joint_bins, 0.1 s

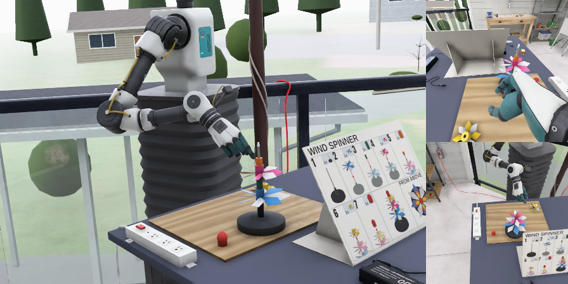R joints -25 33 130 5 -55 83, 387 -306 177, 41 43 -81, 73 -69 0, 20, tips 15 23 124, 15 71 125, 6 43 74, -10 40 66, -21 40 59. Torso joints 448. Base. Camera 1102 -1669 595, -51 83 -24, 86 51 -6

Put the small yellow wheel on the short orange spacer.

128 122 126 141 134 106 56 128 127 128 128 128 128 128 128 128 128 128 128 128 128 128 128 128 128 128
